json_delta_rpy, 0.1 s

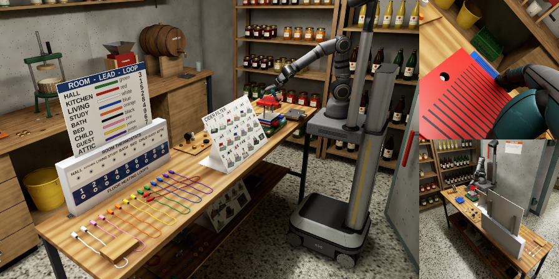R 420 193 184, 1 3 -100, 100 -2 1, 81, tips 13 -19 99, 18 92 102, 3 90 104. Base. Camera -371 1874 823, 54 -72 -44, -81 -58 -4

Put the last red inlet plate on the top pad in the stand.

{"arm": {"position": {"x": 0.0, "y": 0.1, "z": -2.3}}}
